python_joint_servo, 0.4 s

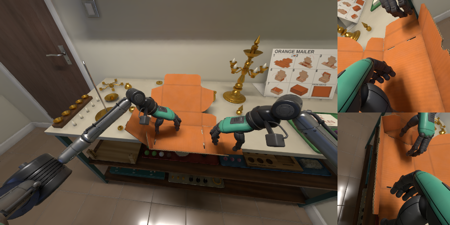R joints 35 48 -23 121 73 -87 -21, 427 -166 899, -5 -10 -99, 41 91 -11, 51, tips 15 13 125, 21 78 125, 4 79 126, -12 78 122, -27 81 109. L joints 47 32 -38 101 67 -77 -27, 503 63 867, 1 -1 -100, -35 94 -1, 75, tips 15 -2 125, 21 -91 126, 4 -92 125, -12 -92 122, -28 -94 107. Torso joints 229. Base. Head 7 33. Camera 150 10 1288, 74 10 -66, 11 -99 -2
right.servo_j([0.603, 0.846, -0.406, 2.108, 1.273, -1.513, -0.368])
right.gripper.move(0.051)
right.move_thumb(0.015, 0.013, 0.125)
right.move_index(0.021, 0.078, 0.125)
right.move_middle(0.004, 0.079, 0.126)
right.move_ring(-0.012, 0.078, 0.122)
right.move_little(-0.027, 0.081, 0.109)
left.servo_j([0.823, 0.555, -0.671, 1.766, 1.166, -1.352, -0.466])
left.gripper.move(0.075)
left.move_thumb(0.015, -0.002, 0.125)
left.move_index(0.021, -0.091, 0.126)
left.move_middle(0.004, -0.092, 0.125)
left.move_ring(-0.012, -0.092, 0.122)
left.move_little(-0.028, -0.094, 0.107)
torso.move(0.229)
base.move(0.000, 0.000, 0.000)
head.move(0.114, 0.580)

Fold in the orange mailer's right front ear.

right.servo_j([0.414, 0.886, -0.402, 2.238, 1.066, -1.384, -0.106])
right.gripper.move(0.047)
right.move_thumb(0.015, 0.016, 0.124)
right.move_middle(0.004, 0.077, 0.126)
left.servo_j([0.763, 0.553, -0.688, 1.719, 1.143, -1.274, -0.522])
left.move_thumb(0.015, -0.001, 0.125)
left.move_little(-0.028, -0.094, 0.108)
